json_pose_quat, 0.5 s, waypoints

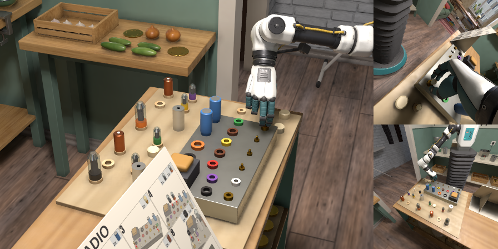R 393 -374 94, 1 -1 -100, 15 99 -1, 20, tips 15 29 124, 24 64 125, 6 64 125, -10 40 66, -21 39 60. Base. Camera 636 896 882, -2 -84 -53, -100 3 0
{"arm": {"position": [0.393, -0.374, 0.094], "rotation": [0.007, 0.075, 0.997, -0.004], "gripper": 0.020, "thumb": [0.015, 0.029, 0.124], "index": [0.024, 0.064, 0.125], "middle": [0.006, 0.064, 0.125], "ring": [-0.010, 0.040, 0.066], "little": [-0.021, 0.039, 0.060]}, "base": [0.000, 0.000, 0.000]}

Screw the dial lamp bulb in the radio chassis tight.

{"arm": {"position": [0.393, -0.374, 0.095], "rotation": [0.001, -0.060, 0.998, -0.001], "gripper": 0.006, "thumb": [0.015, 0.033, 0.124], "index": [0.024, 0.057, 0.126], "middle": [0.006, 0.054, 0.126]}, "base": [0.001, 0.000, 0.000]}
